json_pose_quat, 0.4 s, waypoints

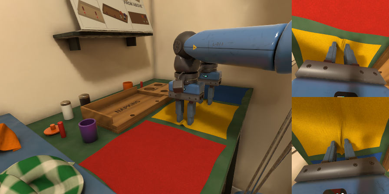R 350 -81 13, 0 0 -100, 100 0 0, 25. L 352 109 13, 0 0 -100, 100 0 0, 25. Base. Camera 170 531 249, 59 -74 -33, -79 -61 -6
{"right": {"position": [0.350, -0.081, 0.013], "rotation": [0.001, 0.706, 0.708, -0.001], "gripper": 0.025}, "left": {"position": [0.352, 0.109, 0.013], "rotation": [0.000, 0.706, 0.708, 0.000], "gripper": 0.025}, "base": [0.000, 0.000, 0.000]}

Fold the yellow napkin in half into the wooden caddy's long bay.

{"right": {"position": [0.350, -0.081, 0.009], "rotation": [0.001, 0.707, 0.708, -0.001], "gripper": 0.018}, "left": {"position": [0.352, 0.110, 0.010], "rotation": [-0.001, 0.706, 0.708, 0.001], "gripper": 0.018}}
